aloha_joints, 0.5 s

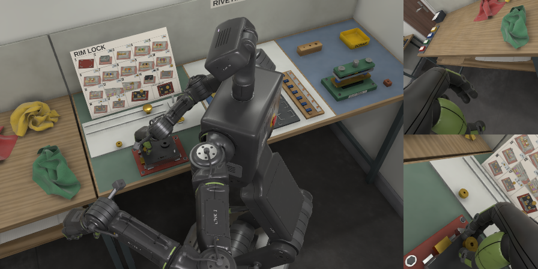R joints 47 10 -79 108 12 -112 100, 400 16 872, 0 2 -100, 92 -38 0, 15, tips 17 32 124, 23 58 125, 7 65 126, -10 43 56, -22 42 51. L joints 87 119 -73 123 95 -63 6, 301 486 1100, 0 -1 -100, -100 0 0, 36, tips 15 -21 125, 24 -72 126, 6 -72 126, -10 -40 66, -22 -39 60. Torso joints 469. Base. Camera -234 861 2169, 27 -59 -76, -92 -39 -2
[1.514, 2.068, -1.282, 2.154, 1.661, -1.108, 0.113, 0.38, 0.015, -0.021, 0.125, 0.024, -0.072, 0.126, 0.006, -0.072, 0.126, -0.010, -0.040, 0.066, -0.022, -0.039, 0.060, 0.821, 0.172, -1.383, 1.879, 0.209, -1.953, 1.744, 0.15, 0.017, 0.032, 0.124, 0.023, 0.058, 0.125, 0.007, 0.065, 0.126, -0.010, 0.043, 0.056, -0.022, 0.042, 0.051, 0.469, 0.000, 0.000, 0.000]

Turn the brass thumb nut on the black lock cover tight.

[1.515, 2.073, -1.281, 2.159, 1.662, -1.108, 0.114, 0.38, 0.015, -0.021, 0.125, 0.024, -0.072, 0.126, 0.006, -0.072, 0.126, -0.010, -0.040, 0.065, -0.021, -0.039, 0.059, 1.090, 0.099, -1.629, 1.766, 0.593, -2.008, 2.262, 0.00, 0.014, 0.049, 0.118, 0.022, 0.050, 0.122, 0.006, 0.052, 0.121, -0.010, 0.043, 0.056, -0.022, 0.042, 0.051, 0.470, 0.000, 0.000, 0.000]
